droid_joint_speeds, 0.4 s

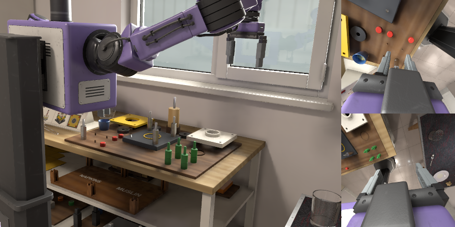R joints 161 65 35 99 -22 -123 66, 450 -400 419, 0 0 -100, 0 -100 0, 94. L joints 115 58 47 131 -72 -77 22, 372 207 145, 0 -1 -100, -93 -36 0, 41. Torso joints 823. Base. Camera -537 -947 515, 74 63 -24, 66 -75 4

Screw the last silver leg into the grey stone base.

[0.00, 0.00, 0.00, 0.00, 0.00, 0.00, 0.00, 0.00, 0.29, 0.67, -0.38, 0.22, -0.18, -0.24, 1.34, 0.57, 0.000, 0.000, 0.000, 0.000]
